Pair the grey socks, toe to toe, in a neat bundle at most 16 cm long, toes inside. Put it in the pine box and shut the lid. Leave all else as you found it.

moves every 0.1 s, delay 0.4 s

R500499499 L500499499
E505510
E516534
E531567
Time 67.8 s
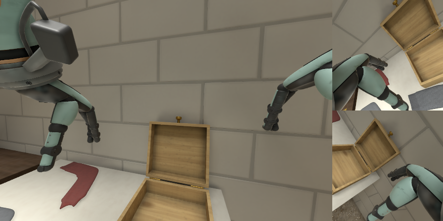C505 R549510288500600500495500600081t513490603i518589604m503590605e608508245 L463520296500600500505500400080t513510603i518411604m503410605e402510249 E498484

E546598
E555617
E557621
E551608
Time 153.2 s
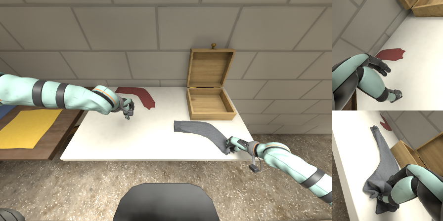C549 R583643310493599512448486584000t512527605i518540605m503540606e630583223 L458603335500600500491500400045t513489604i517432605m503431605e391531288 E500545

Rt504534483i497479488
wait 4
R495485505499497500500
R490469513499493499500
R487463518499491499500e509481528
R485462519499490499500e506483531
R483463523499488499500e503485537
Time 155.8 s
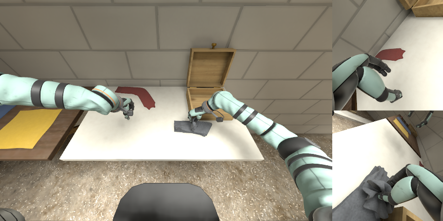C550 R536633342499600500401499511000t513528605i518540605m503538605e602590285 L458603335500600500491500400045t513489604i517432605m503431605e391530287 E500545

hold
hold
R501499500
R502499500
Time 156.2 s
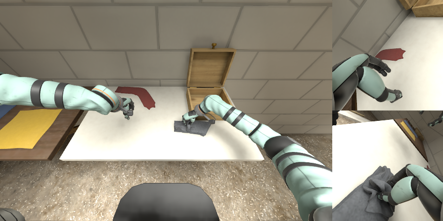C550 R532639342500600500400500505000t514528605i518540605m503538605e599592286 L458603335500600500491500400045t513489604i517432605m503431605e391530287 E500545

hold
hold
hold
hold
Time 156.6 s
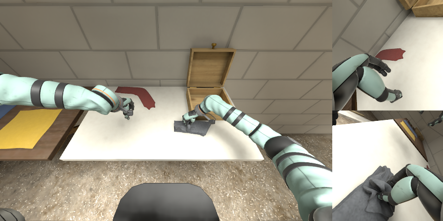C550 R532639343500600500400500506000t514528605i518540605m503538605e599592286 L458603335500600500491500400045t513489604i517432605m503431605e391530287 E500545

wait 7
R500498499t503531486i498482490m501492495
R500494499t501514495i500498499m500506500
R500483499t499490500i500520502m500523502
R502472499500501500500t499477500i500530501m500532500
R511472499500506500500t499473500i499527499m500529499
R521478499500511500500t499481499i500519498m500516498
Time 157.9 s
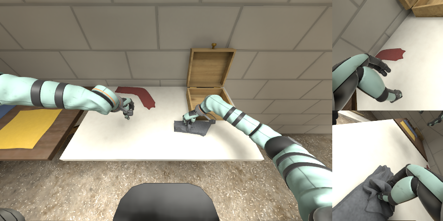C550 R532638343500600500400500506000t514528605i518541605m504538605e599591286 L458603335500600500491500400045t513489604i517432605m503431605e391530287 E500545

R534487498500518501500t500493499i500508499m500507499
R544495497500524501500e529497472
R546501496500524500500
R542505495500520500500
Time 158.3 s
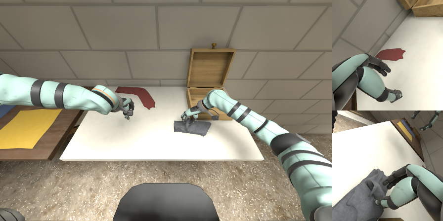C550 R536628343500600501401500512047t513509605i518568606m503569606e606586284 L458603335500600500491500400045t513489604i517432605m503431605e391530287 E500545

R532512494500513500500i500499500
R521517492
R511511494500501499500
hold
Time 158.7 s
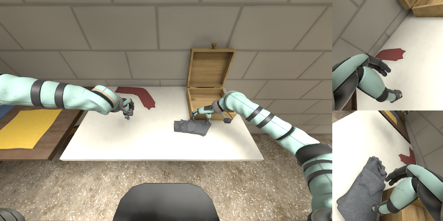C550 R554627342500600501410500544055t513505604i518573606m503573605e618584272 L457603335500600500491500400045t513489604i517432605m503431605e390530287 E500545

hold
hold
hold
hold
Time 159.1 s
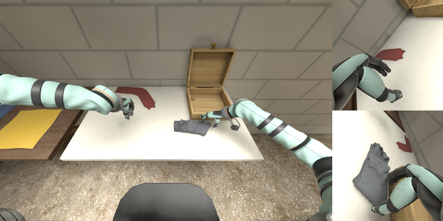C550 R562633340500600501414500551055t513505604i518573606m503573605e620585267 L457603335500600500491500400045t513489604i517432605m503431605e390530287 E500545

R499499499
hold
R499498499
hold
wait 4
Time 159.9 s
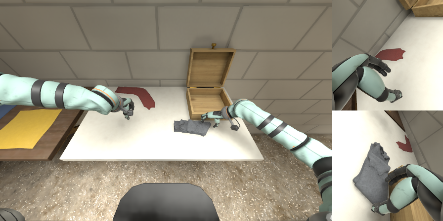C550 R562633340500600501414500551055t513505604i518572606m503573605e620585267 L458603335500600500491500400045t513489604i517432605m503431605e390530287 E500545

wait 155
R500508499500502500500t500505500i500497500m500496500
R500517499500503500500t500506500i500496500m500495500
R501519499500503500500m500495500
R501517499500502500500t500505500i500496500m500495500
R500512500t500504500i500496500m500495500
R500508499t500504500i500495500m500495500
Rt500504500i500495500m500495500
